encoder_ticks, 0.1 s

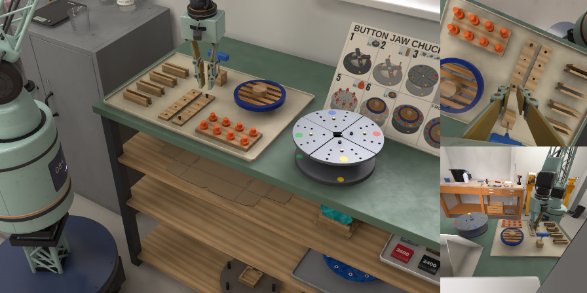R joints -21 28 122 0 31 -52, 605 225 82, 0 0 -100, -96 28 0, 20. Torso joints 57. Base. Camera 778 -1314 1025, -7 78 -62, 100 6 -4
1805,2361,3433,2049,2400,1453,20,57,0,0,2048

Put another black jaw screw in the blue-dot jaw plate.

1802,2384,3447,2050,2362,1444,20,57,0,0,2048
